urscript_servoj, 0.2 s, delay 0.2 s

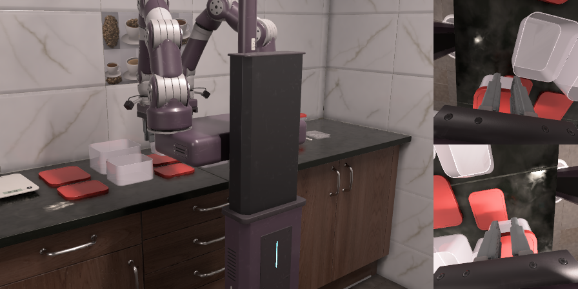R joints -23 10 36 105 0 29 -68, 360 -60 1022, -1 -1 -100, -100 -2 1, 20. L joints -17 16 24 117 2 23 -74, 358 92 1017, 0 -1 -100, 100 1 0, 20. Torso joints 801. Base. Camera -1079 869 1411, 78 -58 -25, -60 -80 0
servoj([-0.4071, 0.1795, 0.6234, 1.8351, -0.0019, 0.5136, -1.1816]) # right
rq_move(200) # right
servoj([-0.3049, 0.2811, 0.4215, 2.0337, 0.0369, 0.4035, -1.2851]) # left
rq_move(200) # left
set_torso([0.801])
set_base([0.000, 0.000, 0.0000])

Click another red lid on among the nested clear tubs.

servoj([-0.0919, 0.1885, 0.6230, 1.8230, 0.0220, 0.5082, -1.5159]) # right
rq_move(201) # right
servoj([-0.5398, 0.4507, 0.3488, 1.7949, 0.0838, 0.5162, -1.0918]) # left
rq_move(201) # left
set_base([0.000, 0.000, -0.0001])
